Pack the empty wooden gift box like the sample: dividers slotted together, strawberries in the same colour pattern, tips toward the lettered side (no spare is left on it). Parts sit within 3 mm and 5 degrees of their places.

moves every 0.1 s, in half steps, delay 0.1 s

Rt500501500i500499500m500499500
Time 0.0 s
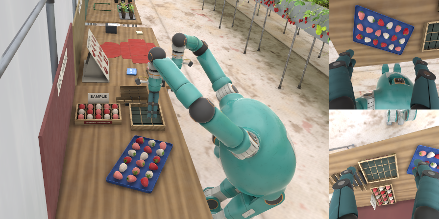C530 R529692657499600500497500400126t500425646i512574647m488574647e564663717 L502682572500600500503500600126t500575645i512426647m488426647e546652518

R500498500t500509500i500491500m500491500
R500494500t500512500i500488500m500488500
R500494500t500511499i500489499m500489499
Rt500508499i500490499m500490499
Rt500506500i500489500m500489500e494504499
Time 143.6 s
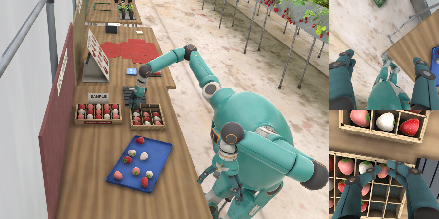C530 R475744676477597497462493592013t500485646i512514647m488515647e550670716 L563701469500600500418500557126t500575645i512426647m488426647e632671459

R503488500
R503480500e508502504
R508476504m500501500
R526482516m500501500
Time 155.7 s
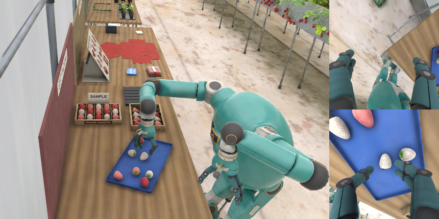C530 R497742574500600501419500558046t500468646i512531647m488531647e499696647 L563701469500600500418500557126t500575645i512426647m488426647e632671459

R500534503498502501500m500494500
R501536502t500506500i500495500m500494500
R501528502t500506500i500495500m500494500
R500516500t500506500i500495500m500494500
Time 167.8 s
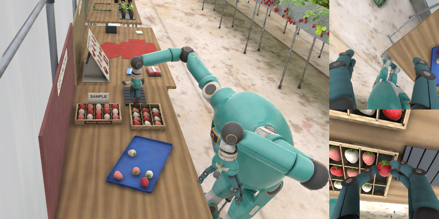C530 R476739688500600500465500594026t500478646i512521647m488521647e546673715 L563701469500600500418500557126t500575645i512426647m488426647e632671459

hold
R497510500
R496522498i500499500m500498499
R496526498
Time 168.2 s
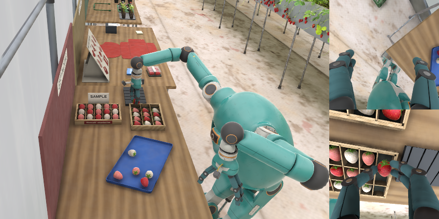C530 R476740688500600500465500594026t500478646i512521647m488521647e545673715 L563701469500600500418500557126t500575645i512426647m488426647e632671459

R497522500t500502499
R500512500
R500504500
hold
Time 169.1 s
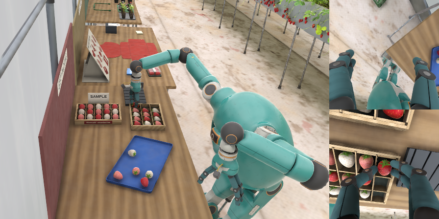C530 R475744688500600500465500594028t500477645i512522647m488522647e544674715 L563701469500600500418500557126t500575645i512426647m488426647e632671459

hold
Rt500499500
Rt500499500i500501500m500501500
Rt500499500
Rt500499500
Rt500499500i500501500m500501500
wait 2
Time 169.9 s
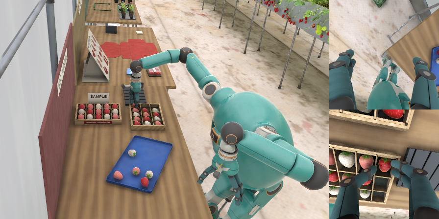C530 R475744688500600500465500594032t500475646i512523647m488524647e544674715 L563701469500600500418500557126t500575645i512426647m488426647e632671459

R500482497500498500500t500493500i500508500m500507500
R500464490500494500500
R502468464500480500500
R503482432500464500500
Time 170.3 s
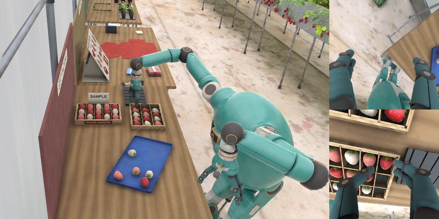C530 R476739686500600500461500592044t500469646i512530647m488530647e545674715 L563701469500600500418500557126t500575645i512426647m488426647e632671459

R504494404500450500500
R505500392499442498500e451528478
R506502386499440498500
R506500383500438500500
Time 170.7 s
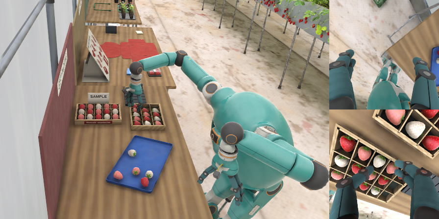C530 R477738665500600500429500570047t500468646i512531647m488531647e537679712 L563701469500600500418500557126t500575645i512426647m488426647e632671459

R506502383500438500500
R506502383499440498500
R506502383497440500500
R505502384498438501500
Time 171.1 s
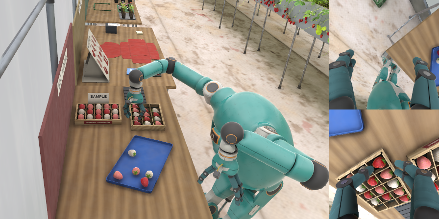C530 R478738639500600500405500530047t500468646i512531647m488531647e523687702 L563701469500600500418500557126t500575645i512426647m488426647e632671459

R505502384500438500500
R507502385499440498500e443518411
R507502385499440498500
R505500384498438501500
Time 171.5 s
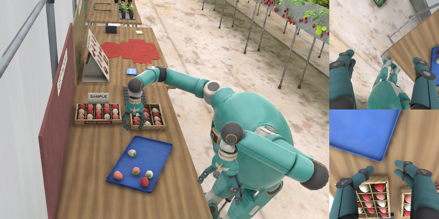C530 R480739614500600500401500484047t500468646i512531647m488531647e509693684 L563701469500600500418500557126t500575645i512426647m488426647e632671459

R505502384498438501500
R507502388500440500500
R507502398500446500500
R505502413498454501500
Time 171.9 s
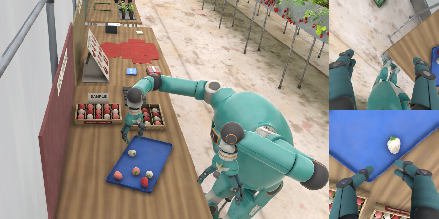C530 R481739589500600501419501441047t500468646i512531647m488531647e501696662 L563701469500600500418500557126t500575645i512426647m488426647e632671459

R503512444498470501500
R502520474500486500500
R500516493
hold
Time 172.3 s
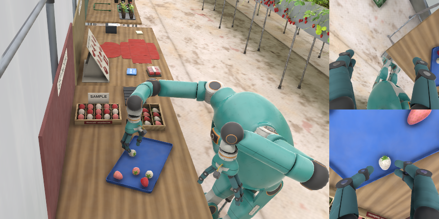C530 R482742578500600501432501427047t500468646i512531647m488531647e499698650 L563701469500600500418500557126t500575645i512426647m488426647e632671459

hold
hold
R501516502t500505500i500494500m500494500
R501532502
R501536502t500505500i500494500m500494500
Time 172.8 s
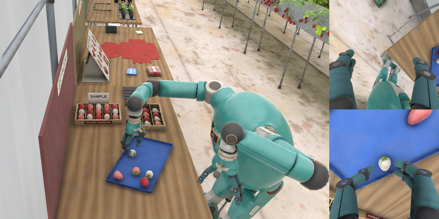C530 R482743578500600500432500427045t500469646i512530647m488530647e499699650 L563701469500600500418500557126t500575645i512426647m488426647e632671459

R500528500498502501500t500505500i500494500m500494500e500508507
R502516499t500505500i500494500m500494500
Rt500505500i500494500m500494500
Rt500505500i500494500m500494500
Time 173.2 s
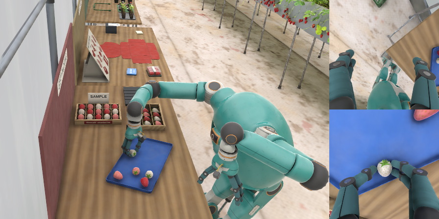C530 R482749578500600500431500428030t500476646i512522647m488522647e499701651 L563701469500600500418500557126t500575645i512426647m488426647e632671459

Rt500501499i500498499m500498499
Rt500503499i500497499m500498499
Ri500498499
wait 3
R500496500
R500480500
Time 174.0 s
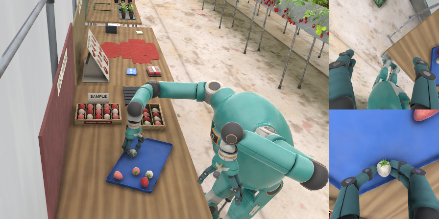C530 R482749578500600500431500428027t500477646i512520647m488520647e499701651 L563701469500600500418500557126t500575645i512426647m488426647e632671459

R500460503
R500450517500508500500
R502452535500518500500
R505468570502536499500
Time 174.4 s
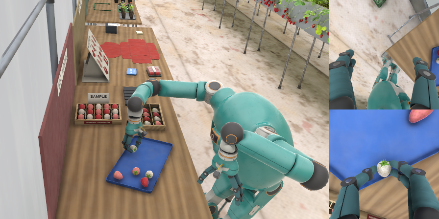C530 R482742580500600500429499429027t500477646i512520647m488520647e499698652 L563701469500600500418500557126t500575645i512426647m488426647e632671459

R507484600502552499500
R509494618500562500500
R509496621500564500500e540482616
R510498622502564499500e550476614
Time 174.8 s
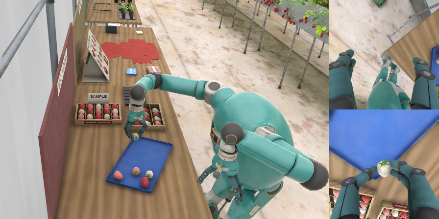C530 R484737600499600500409499459027t500477646i512520647m488520647e503695670 L563701469500600500418499557126t500575645i512426647m488426647e632671459

R510500622502564499500e559472605
R509500621500564500500
R507498622500564500500
R508498624502564499500
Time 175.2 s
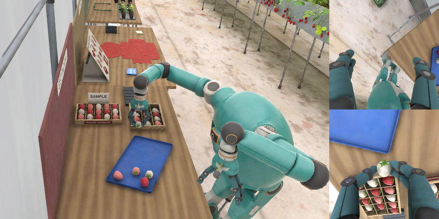C530 R485737626499600500400499506027t500477646i512520647m488520647e516689694 L563701469500600500418499557126t500575645i512426647m488426647e632670459

R509496621502564499500
R509498621500564500500
R510498622500562500500
R508498624502562499500
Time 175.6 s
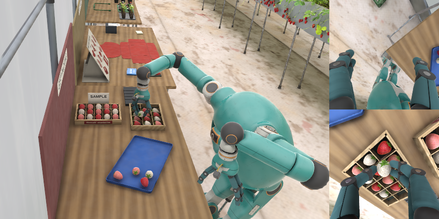C530 R487737653500600500415500553027t500477646i512520647m488520647e536679711 L563701469500600500418500557126t500575645i512426647m488426647e632670459

R509498621502562499500
R508498612501558502500e570460512
R507498597501550502500
R504506565500534500500
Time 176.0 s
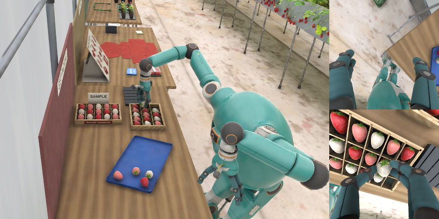C530 R489737679500600500448500585027t500477646i512520647m488520647e553667716 L563701469500600500418499557126t500575645i512426647m488426647e632671459

R504512537502520499500
R500510514
hold
hold
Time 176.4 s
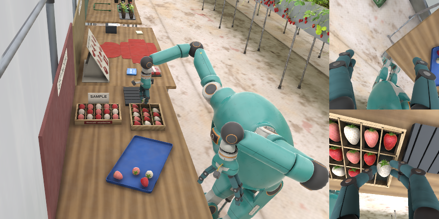C530 R490738689500600500464500593027t500477646i512520647m488520647e558665716 L563701469500600500418499557126t500575645i512426647m488426647e632671459

hold
R501514502
R501528504t500502499
R500530503i500499499
R498522501
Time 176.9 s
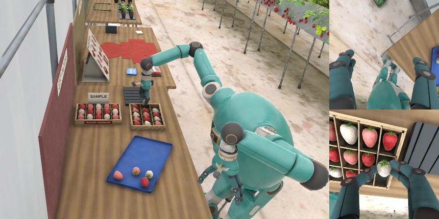C530 R490741690500600500464500593027t500477646i512520647m488520647e557665716 L563701469500600500418500557126t500575645i512426647m488426647e632671459

R500512500
hold
R500500500
hold
Rt500499500i500501500m500501500
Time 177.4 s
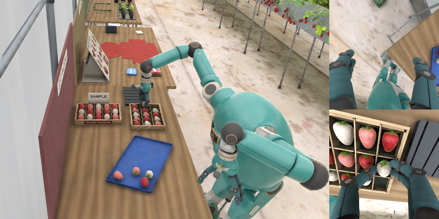C530 R490745690500600500464500593027t500477645i512520647m488520647e556666716 L563701469500600500418500557126t500575645i512426647m488426647e632671459

hold
hold
Rt500499500i500501500m500501500
hold
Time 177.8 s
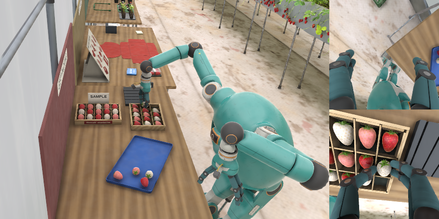C530 R490745690500600500464500593029t500476645i512521647m488522647e556666716 L563701469500600500418500557126t500575645i512426647m488426647e632671459

hold
Ri500501500
Rm500501500
hold
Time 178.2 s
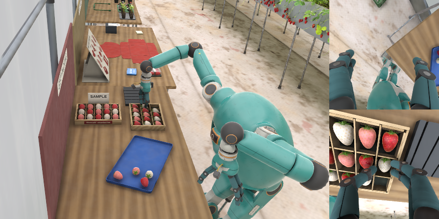C530 R490744690500600500464500593031t500475645i512522647m488522647e556666716 L563701469500600500418500557126t500575645i512426647m488426647e632671459

Ri500501500
hold
Rm500501500
Ri500501500
R500498500500506500500t500504500i500495500m500494499
R497490500506530491500t500505500
R497484500512556479500t500505500i500494500m500494500
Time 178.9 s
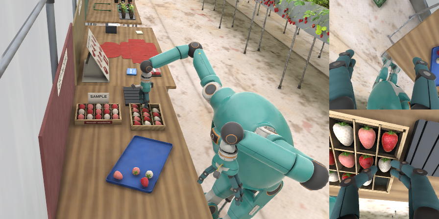C530 R490744690501600501468500595027t500477645i512521647m488521647e556666716 L563701469500600500418500557126t500575645i512426647m488426647e632671459

R496496498512562475500t500505500i500494500m500495500
R496510498508556477500t500505500
R497512500504534485500t500501500i500499500m500499500
R500508500t500501500i500499500m500498500
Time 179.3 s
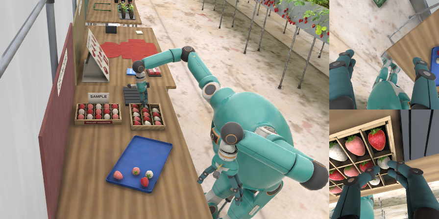C530 R489744690520598504509494599015t500483645i512515647m488515647e547672715 L563701469500600500418500557126t500575645i512426647m488426647e632671459

R503504500500502500500t500501500i500498500m500499500
hold
hold
Rt500501500i500500499
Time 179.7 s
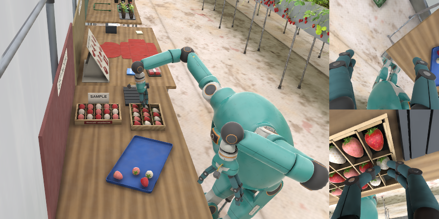C530 R490744690520598503512494599014t500484645i512514647m488514647e546673715 L563701469500600500418500557126t500575645i512426647m488426647e632671459

hold
R499500498500502500500
R499500498500512500500
R500500500500522500500
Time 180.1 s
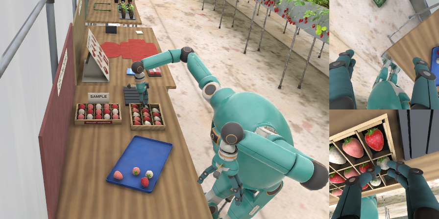C530 R489744690521598503514494599013t500484645i512514646m488514647e546673715 L563701469500600500418500557126t500575645i512426647m488426647e632671459

R501494502500518500500i500500501
R500488500
R503480498
R510476498
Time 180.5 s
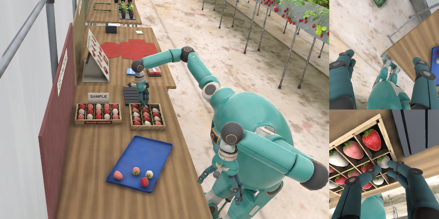C530 R490743690521598501523494597013t500484645i512515647m488514647e546673715 L563701469500600500418500557126t500575645i512426647m488426647e632671459

R530482494
R546492490
R536498492
R512498496
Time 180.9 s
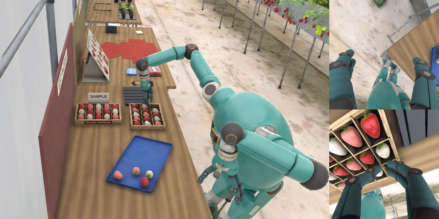C530 R497740688521598501523494597013t500484645i512515647m488514647e551668716 L563701469500600500418500557126t500575645i512426647m488426647e632671459

hold
hold
R498500477498492501500t500496500i500504500m500504500
R497500451500484503500t500488500i500512500m500513500
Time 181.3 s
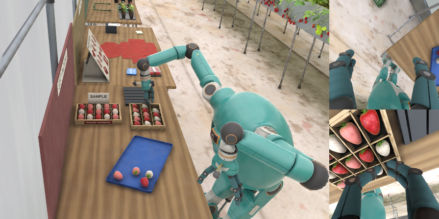C530 R497740687521598501523494597013t500484645i512515647m488514647e553667716 L563701469500600500418500557126t500575645i512426647m488426647e632671459

R495500420500472503500t500484500i500516500m500516500
R494500397500462503500
R492500381498458504500
R492500376496456505500e418554467
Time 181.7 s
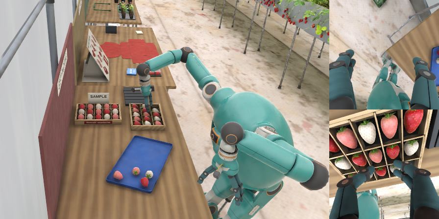C530 R496739668517598505499495600044t500469645i512530647m488529647e545673714 L563701469500600500418500557126t500575645i512426647m488426647e632671459

R493500375496456505500
R492498374498456504500
R492500374498456504500
R492500374496456505500
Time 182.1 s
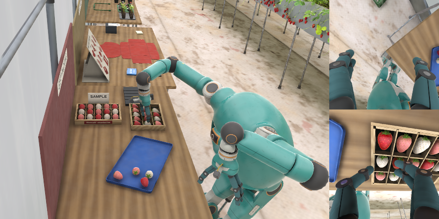C530 R494739641512599508466496594046t500468645i512531647m488531647e525686704 L563701469500600500418500557126t500575645i512426647m488426647e632671459

R493502375495456503500
R493502375495454503500e437512400
R493500375495454503500e448498397
R493498375492456503500e458488398
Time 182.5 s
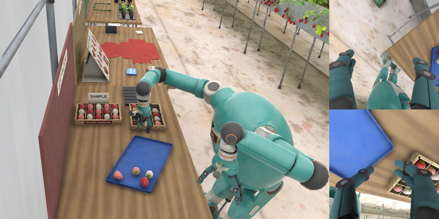C530 R493739613506599509436497577046t500468645i512531647m488531647e508693683 L563701469500600500418500557126t500575645i512426647m488426647e632671459

R493502375494456502500e465492395
R492498376494456502500e473498392
R492500376494456502500
R492500376492456503500
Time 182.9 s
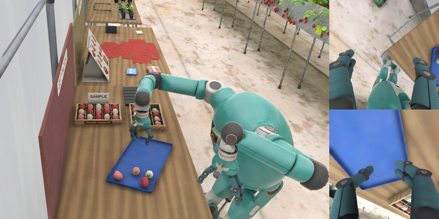C530 R491739586502600506414499552046t500468645i512531647m488531647e500692659 L563701469500600500418500557126t500575645i512426647m488426647e632671459

R493498375492456503500
R493500378493456500500
R493500383493458500500
R494502397494462502500
